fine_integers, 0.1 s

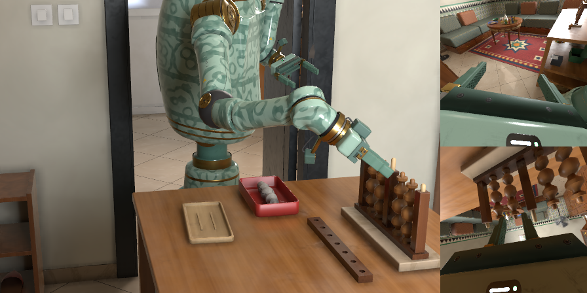R 526 -619 185, 77 17 -61, -21 98 1, 33. L 239 429 168, 79 -53 -31, -61 -73 -30, 110. Base. Camera 502 -2012 633, -22 93 -29, 97 23 0
52563,-61939,18456,-2273,22240,1316,3271,23856,42903,16824,21758,-10664,17444,11000,0,0,0

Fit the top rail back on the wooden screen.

50594,-62617,17252,293,23400,933,3271,23842,42904,16818,21750,-10671,17452,11000,5,-2,-1
